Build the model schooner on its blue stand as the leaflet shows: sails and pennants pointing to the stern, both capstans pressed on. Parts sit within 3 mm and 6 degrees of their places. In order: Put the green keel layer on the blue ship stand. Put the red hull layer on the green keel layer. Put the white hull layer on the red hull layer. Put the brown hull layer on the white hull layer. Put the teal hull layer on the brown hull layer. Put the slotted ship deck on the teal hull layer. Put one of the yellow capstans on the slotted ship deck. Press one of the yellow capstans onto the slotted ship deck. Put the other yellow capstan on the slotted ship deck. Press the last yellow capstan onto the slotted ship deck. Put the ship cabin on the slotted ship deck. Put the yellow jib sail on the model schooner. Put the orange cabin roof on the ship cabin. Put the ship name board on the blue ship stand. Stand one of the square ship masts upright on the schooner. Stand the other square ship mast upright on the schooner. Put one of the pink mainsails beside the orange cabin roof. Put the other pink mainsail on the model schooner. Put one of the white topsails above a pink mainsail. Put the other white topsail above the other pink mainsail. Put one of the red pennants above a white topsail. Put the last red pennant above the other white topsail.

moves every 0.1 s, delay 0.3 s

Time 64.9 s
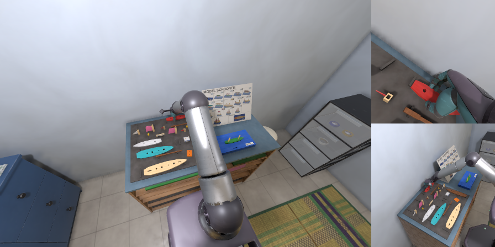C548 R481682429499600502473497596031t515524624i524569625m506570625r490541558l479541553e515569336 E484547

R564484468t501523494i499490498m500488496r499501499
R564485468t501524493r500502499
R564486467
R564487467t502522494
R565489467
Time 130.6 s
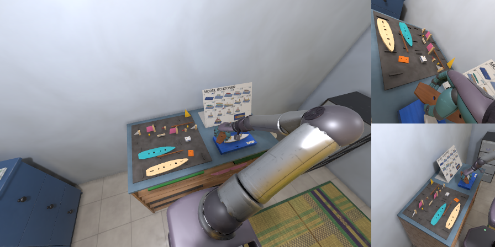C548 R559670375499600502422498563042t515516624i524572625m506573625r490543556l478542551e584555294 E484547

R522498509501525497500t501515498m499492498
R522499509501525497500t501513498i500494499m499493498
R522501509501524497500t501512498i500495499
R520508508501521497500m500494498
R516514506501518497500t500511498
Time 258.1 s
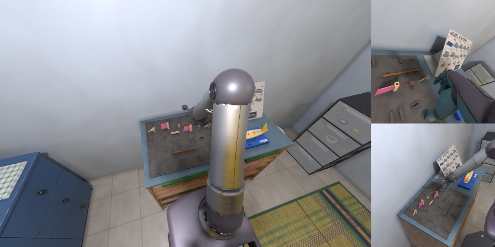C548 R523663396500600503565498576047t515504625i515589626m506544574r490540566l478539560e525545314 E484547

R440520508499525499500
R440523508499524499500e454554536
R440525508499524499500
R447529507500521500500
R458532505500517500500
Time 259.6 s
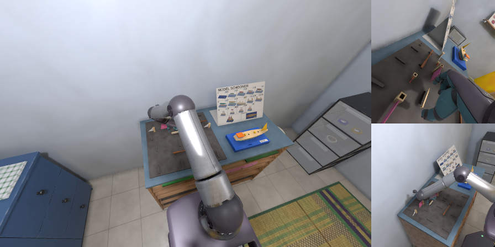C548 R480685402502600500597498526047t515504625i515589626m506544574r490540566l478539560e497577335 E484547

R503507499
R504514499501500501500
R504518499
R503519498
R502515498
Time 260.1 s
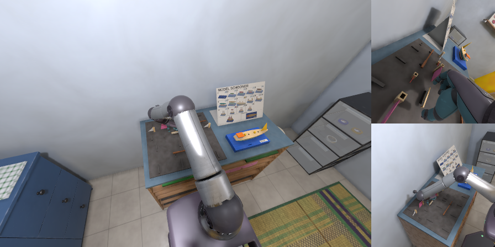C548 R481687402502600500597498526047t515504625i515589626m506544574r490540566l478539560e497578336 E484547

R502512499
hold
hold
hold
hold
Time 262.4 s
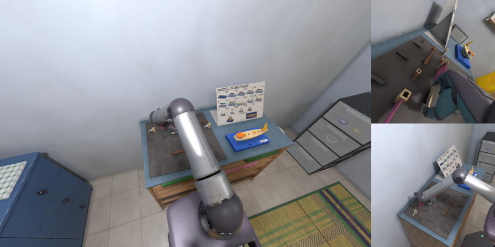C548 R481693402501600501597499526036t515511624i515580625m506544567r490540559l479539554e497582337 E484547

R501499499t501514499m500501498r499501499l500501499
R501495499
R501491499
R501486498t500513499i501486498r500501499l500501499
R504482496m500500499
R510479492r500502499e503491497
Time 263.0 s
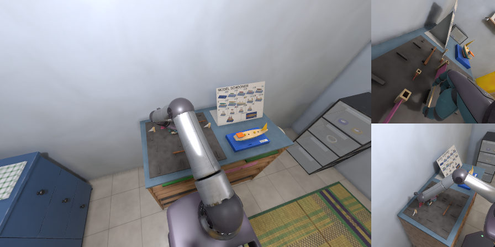C548 R481692403501600501597499526037t515510624i515580625m506545563r490541557l479541552e497581337 E484547

R523477484i502487499
R537475475
R551475468
R558475464t500515499i501486498
R563477463
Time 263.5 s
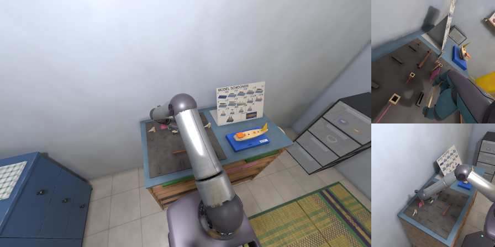C548 R486684399501600501597499526037t515510624i515580625m506545562r490543556l478542551e501572333 E484547

R565479464t501515499i501485498
R567481466e528471480
R569483468e527474480
R571485470499499499500
R572487473
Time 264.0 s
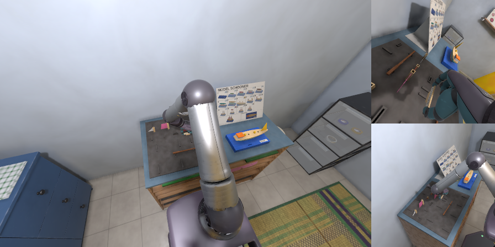C548 R510674386501600501597499526037t515510624i515580625m506545562r490543556l478542551e513554323 E484547

R573490475
R574492478500500500500
R575495481
R576498484
R576501487
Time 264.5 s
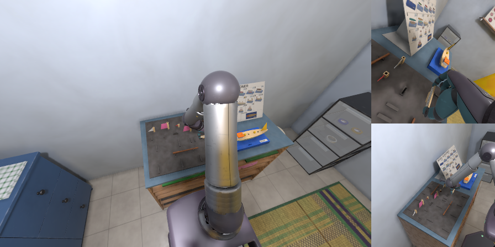C548 R538669376501600501596499527037t515510624i515580625m506545562r490543556l478542551e524545314 E484547

R577503489
R577506492500499500500
R577508494e524512515
R576511498e526517520
R576513501
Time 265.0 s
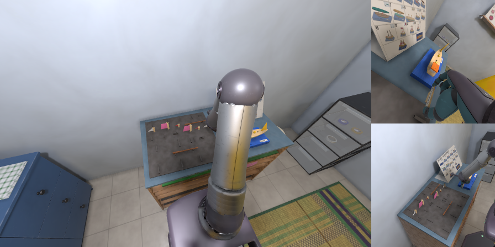C548 R567669371501600501596499527037t515510624i515580625m506545562r490543556l478542551e535543311 E484547

R575516504
R575518506
R568522507
R558527507
R542530505
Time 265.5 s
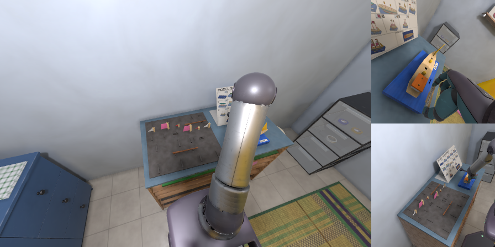C548 R597675373500600500596499528037t515510624i515580625m506545562r490543556l478542551e547549317 E484547

R524529503
R511522500
R503513499
hold
hold
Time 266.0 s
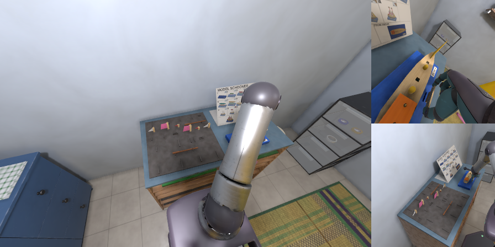C548 R613685375500600500596499528037t515510624i515580625m506545562r490543556l478542551e556559324 E484547

hold
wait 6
R499502499
R499503500
R499504500
R499505500
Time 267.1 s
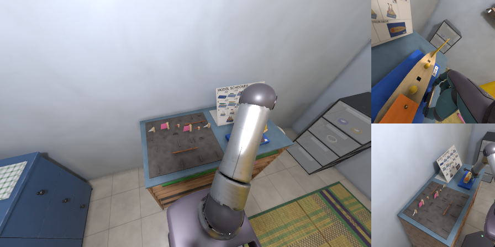C548 R613686375501600501596499527037t515510624i515580625m506545562r490543556l478542551e555560326 E484547

R500505499
R500505499
R500504498
hold
hold
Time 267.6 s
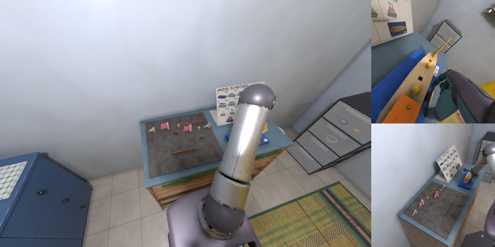C548 R613688376501600501596499528037t515510624i515580625m506545562r490543556l478542551e555561327 E484547

hold
hold
hold
hold
R499503498
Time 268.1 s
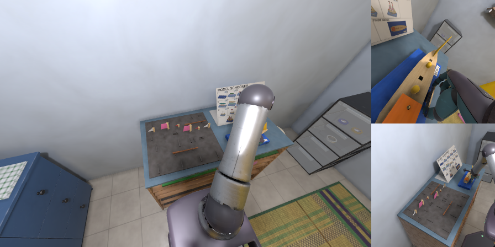C548 R613688375501600501596499528037t515510624i515580625m506545562r490543556l478542551e555562327 E484547

R499505498
R499507498
R500506498501499500500
hold
R499503498
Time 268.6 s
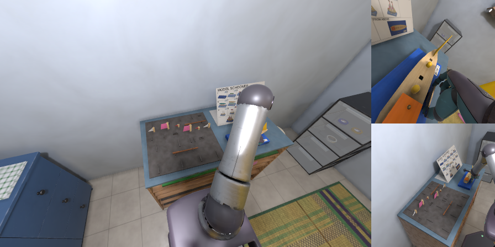C548 R613689375501600501596499527037t515510624i515580625m506545562r490543556l478542551e555563328 E484547

hold
hold
hold
R500501498
hold
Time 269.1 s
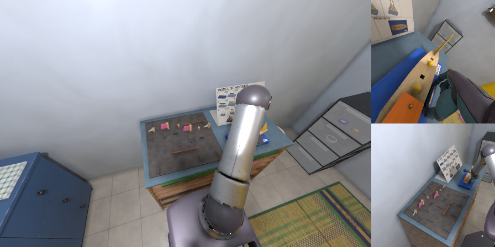C548 R613690376501600501596499528037t515510624i515580625m506545562r490543556l478542551e554563329 E484547

Rt502511499i501490499
R500500498t500504500i500497500
Rt500499500i500501500
R499499498t499497500i500503500
R499499498t500495500i500505500
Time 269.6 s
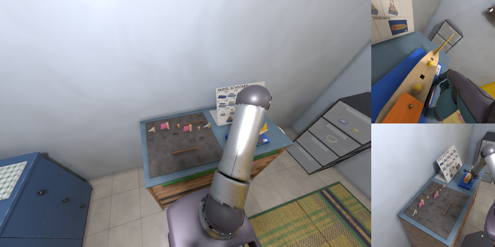C548 R613690376501600501596499528038t516510624i515580625m506545562r490543556l478542551e555563329 E484547

R499498498t500490500i500512500m500499505r500498504l500498504
R500497498t500494500i500509500m500499506r500499503l500499503
R500494498m500500506r500498506l501498506
R499490498m500500506
R499488498m500500506r500500504l500500503
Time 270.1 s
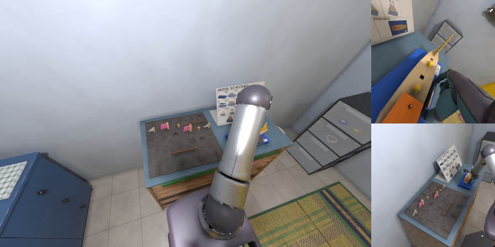C548 R613689376501600501596499528052t515501625i515592626m506544566r490542559l478540553e555563328 E484547

R499489498r500500502l500500502
R500492498r500500502l500500502
hold
Rr500500502
Rr500499501
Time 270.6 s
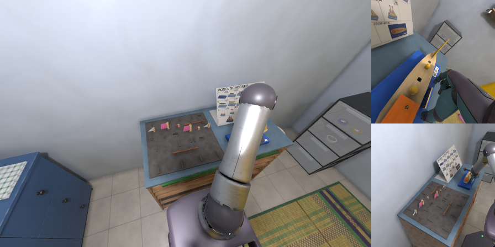C548 R613685376501600501596499528052t515501624i515592625m506544574r490541564l478539558e556560325 E484547

Rr500499501
hold
R499499498t500506500i500495500
R499490498t500512500i500489500
R498478498t500512500i500489500
R493462498501498501500t500511500i500489500
R485453498501495502500t500510500i500488500e498472469
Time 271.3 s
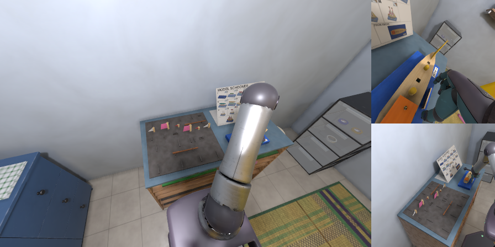C548 R613684375501600501596499528044t515507625i515587626m506544574r490540566l478539559e556559324 E484547

R469460499503489504500t500509500i500488500
R454473500504483506500t500509500i500487500
R443486503505479507500t500509500i500494500
R440493505506478508500t500505500i500497500
R439497508506477509500t500504499i501493499
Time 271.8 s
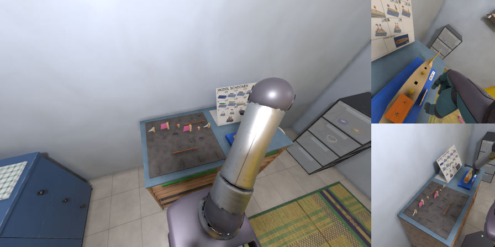C548 R605670376497600504593501537019t515522625i515569626m506544574r490540566l478539559e554547312 E484547

R441500510506477509500t500503500i500497500
R442502512506477509500t501504499i501495499
R443504514505477509500t500502500i500502500
R444505516505477509500e489506514
R446505519506477509500e492509517
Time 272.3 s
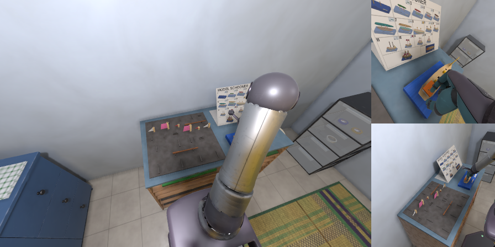C548 R582667380484598508577507564008t515530624i515562625m506544574r490540566l478539559e548543307 E484547

R447506522506477509500
R449507524507477509500
R450508527507477509500
R451508529506478509500
R452509532506477509500
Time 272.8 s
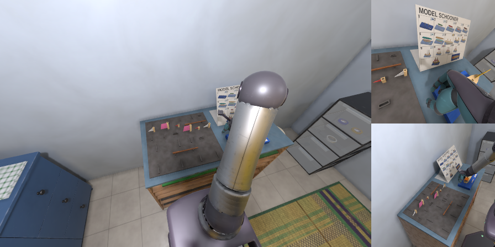C548 R560668389470595508552509585008t515531624i516563625m506544574r490540566l478539559e545544311 E484547

R454510535506478509500
R456511537506477509500
R457512539506477509500
R458514542506477509500
R459515544507478509500
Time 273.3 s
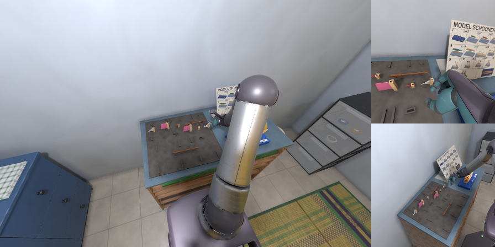C548 R541671402457590504523507597008t515531624i516563625m506544574r490540566l478539559e548552320 E484547

R461516547507478509500
R464518548506478508500
R469522542505481507500
R477526533504485505500
R486526520503491504500
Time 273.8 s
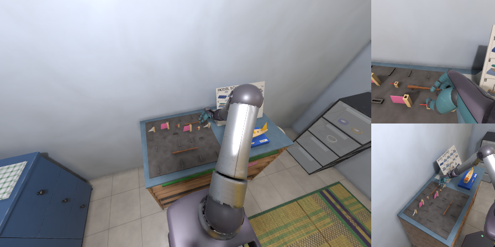C548 R525677420446584496491499600008t515531624i516563625m506544574r490540566l478539559e549568334 E484547

R493522510
R497516502
R500510500
R500507499
hold
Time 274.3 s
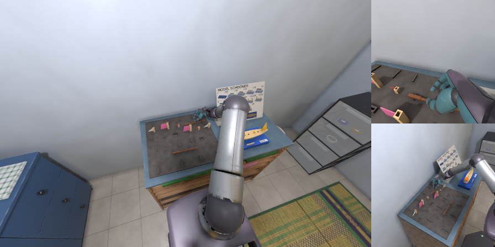C548 R518685428443582491478495597008t515531624i516563625m506544574r490540566l478539559e549582342 E484547

R500503498
hold
hold
hold
R500507497e493516508
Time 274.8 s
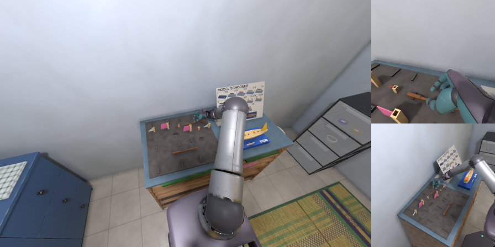C548 R518687429443582491478495597008t515531624i516563625m506544574r490540566l478539559e550585343 E484547

R500513497e492520509
R499519497
R500519497
R500516498
R500512498
R500507498
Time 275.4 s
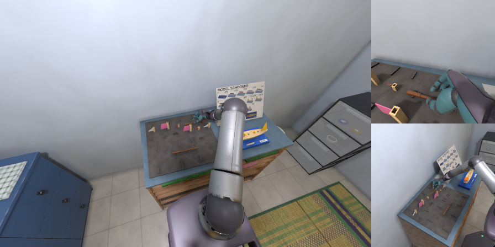C548 R518691429443582491478495597008t515531624i516563625m506544574r490540566l478539559e549588344 E484547

hold
hold
hold
hold
hold
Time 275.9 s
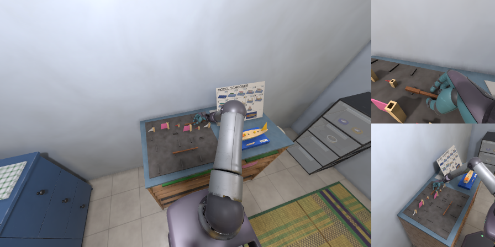C548 R518695428443582491478495597008t515531624i516563625m506544574r490540566l478539559e550590345 E484547

Rt500504500i500496500
hold
Rt500504500i500495500
Rt500504500i501495500
Ri501495500
Rt500504500i501495500
Rt500501500i500497500
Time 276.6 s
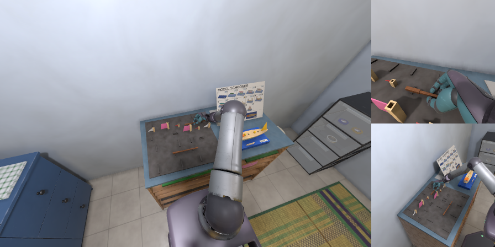C548 R518695428443582491478495597001t515535624i516558625m506544574r490540566l478539559e550590345 E484547

Rt500504498i500495498
Rt500509497i501491496m500500497r500500497l501500498
R500501498t501512496i502489495
R501495498m500500497r500500497l501500497
R501485498500500499500m500500497r500500497
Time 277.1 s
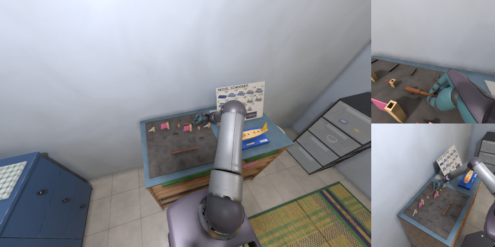C548 R518695428443582491478495597000t515537624i516555625m506544573r490540565l479539559e550590345 E484547

R511475495501500495500m500500497r500500497l501500498
R526471489503500489500m500500497r500500497l500500498
R541472484505500483500
R551475480506499479500m500500497r500501497l500500498
R555477479506499477500
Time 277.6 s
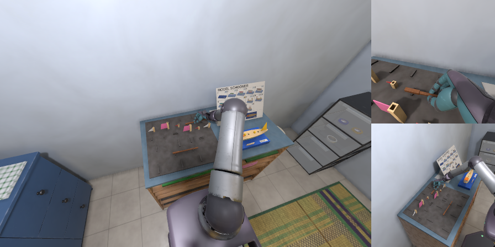C548 R521689428447584492478495597000t515537624i516554625m506544568r490540560l479539555e550584342 E484547

R557478478506499476500m500500497l500501498
R558479478507500476500m500500497r499501498e496473485
R558479478507500476500e497476485
R558480478507500476500
R558481478506500476500m500501499r500502499l500501499
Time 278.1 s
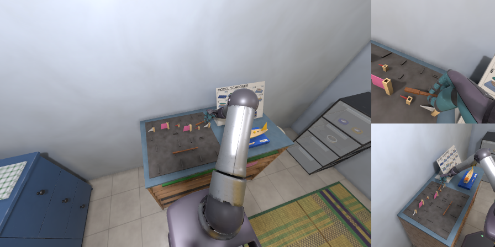C548 R543680421474597500475494597000t515537624i516554625m506544564r490541557l479540552e551568334 E484547

R558481477506500476500
R557481477506499476500
R557482477506499476500
R557483477506499476500e520490480
R555484477506500477500e521493481
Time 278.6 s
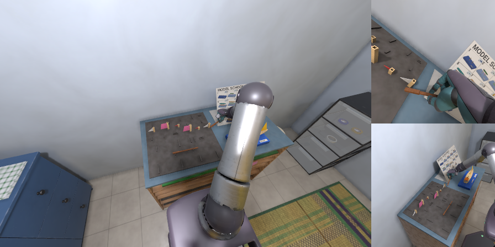C548 R565673414503600508473493596000t515537624i516554625m507545563r490543556l478541551e553559326 E484547

R551485479506500479500e506494490
R547487480505500480500e483496505
R547488480505499479500e461500519
R551485481506500477500e451506527
R554484480506500477500t502512496e448514533
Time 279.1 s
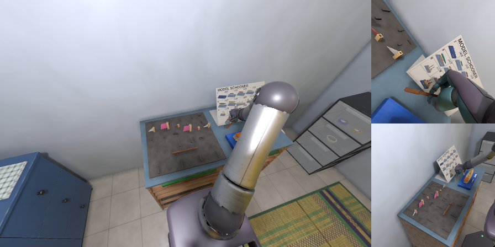C548 R590665406535592517471493595000t515537624i516554625m507545563r490543556l478541551e559552316 E484547

R555483480507500477500e444525541
R556482480507500477500e440541549
R557481480507500476500e440558555
R553485482506500477500e448572555
R546494485506500479500e460580550
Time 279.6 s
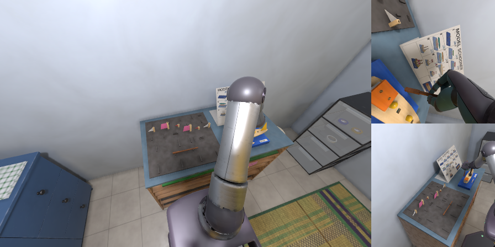C548 R611660399559577524469495595000t515538624i516555625m507545563r490543556l478541551e539556327 E484547

R533504489504500484500e472578541
R520513493e480567530
R509514496e486548519
Re491529510
hold
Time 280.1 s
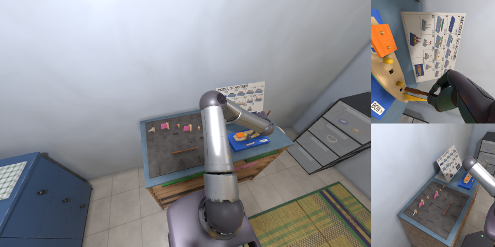C548 R628657394576558528467496594000t515538624i516555625m507545563r490543556l478541551e525582344 E484547

hold
hold
hold
hold
hold
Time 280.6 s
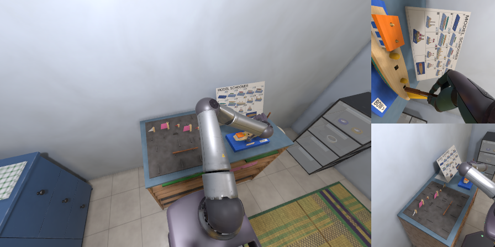C548 R629660394577557528468497595000t515538624i516555625m507545563r490543556l478541551e523588346 E484547

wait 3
R500501499502501501500e496510503
R500502499504501501500e493514504
R500503499504502501500e491519505
R499503500504502501500
R499503500e492514503
Re494510502
hold
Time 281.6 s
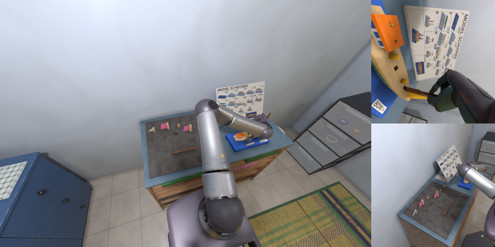C548 R629660394577557529469493595000t515538624i516555625m507545563r490543556l478541551e522592347 E484547

hold
hold
hold
hold
hold
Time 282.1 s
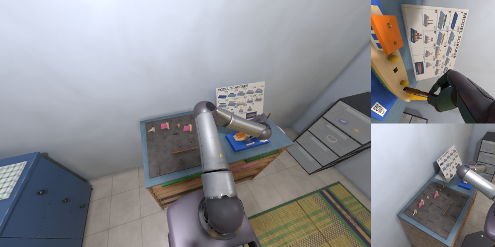C548 R629661394577557529470492595000t515538624i516555625m507545563r490543556l478541551e521594348 E484547

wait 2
Re495509502
R500501499
R500502499e491516503
R500503499e491518503
R500504498t503512496i502491497e490521503
R500504499e491521503
hold
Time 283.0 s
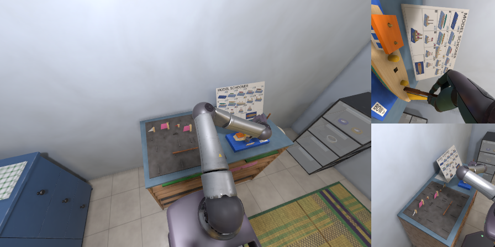C548 R629661394577557529470492595000t515538624i516555625m507545563r490543556l478541551e520597348 E484547

R500503499
hold
hold
hold
hold
